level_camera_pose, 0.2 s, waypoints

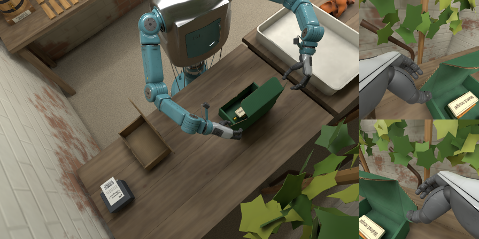R 140 942 317, 55 71 43, 70 -12 -70, 45, tips 15 17 124, 21 77 125, 4 77 125. L 414 936 527, -61 73 -31, -50 -4 87, 45, tips 15 -17 124, 21 -77 125, 4 -77 125. Base. Camera 1927, -11 93 36, 99 11 0
R535735329555571543570488430045t500500500i500500500m500500500 L604734382439573469450496587045t500500500i500500500m500500500 B500500500

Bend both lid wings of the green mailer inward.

R535735329556571543567492426037t500504500i500495500m500495500 L603734382439572466446494584037t500495500i500504500m500505500
